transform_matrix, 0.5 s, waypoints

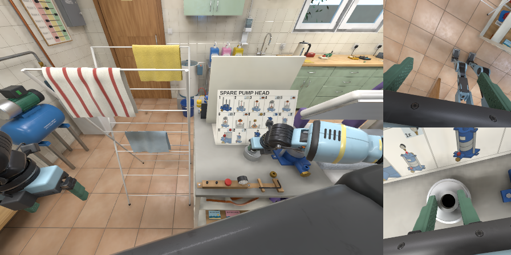R 435 -430 55, 46 -12 -88, -25 -97 0, 35. L 321 296 180, 0 0 -100, 0 -100 0, 110. Base. Head -14 41. Camera 100 -21 566, 73 -19 -66, -25 -97 0
right matrix: 0.853 -0.253 0.456 0.435 -0.224 -0.967 -0.117 -0.430 0.471 -0.003 -0.882 0.055; gripper: 0.035
left matrix: 1.000 0.000 0.000 0.321 0.000 -1.000 0.000 0.296 0.000 0.000 -1.000 0.180; gripper: 0.110
base: 0.000 0.000 0.000
head: -0.249 0.719

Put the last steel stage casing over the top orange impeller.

right matrix: 0.853 -0.253 0.456 0.434 -0.224 -0.967 -0.117 -0.430 0.470 -0.002 -0.882 0.079; gripper: 0.024
left matrix: 1.000 0.000 0.000 0.321 0.000 -1.000 0.001 0.296 0.000 -0.001 -1.000 0.180
